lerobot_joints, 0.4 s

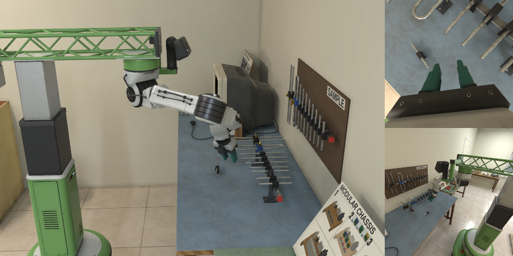R joints 50 94 -118 124 -120 39 31, 700 109 134, 28 39 -88, 82 -57 0, 38. Torso joints 471. Base. Camera 540 -1680 978, -1 93 -36, 100 0 -2
{"j1.pos": 49.7, "j2.pos": 93.5, "j3.pos": -118.3, "j4.pos": 123.7, "j5.pos": -119.6, "j6.pos": 39.1, "j7.pos": 31.4, "grip.pos": 41, "t1.pos": 470.6, "forward.pos": 0.0, "left.pos": 0.0, "turn_left.pos": 0.0}

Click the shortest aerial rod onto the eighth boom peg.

{"j1.pos": 36.8, "j2.pos": 89.9, "j3.pos": -121.2, "j4.pos": 121.9, "j5.pos": -120.6, "j6.pos": 38.1, "j7.pos": 24.9, "grip.pos": 41, "t1.pos": 470.6, "forward.pos": 0.0, "left.pos": 0.0, "turn_left.pos": 0.0}
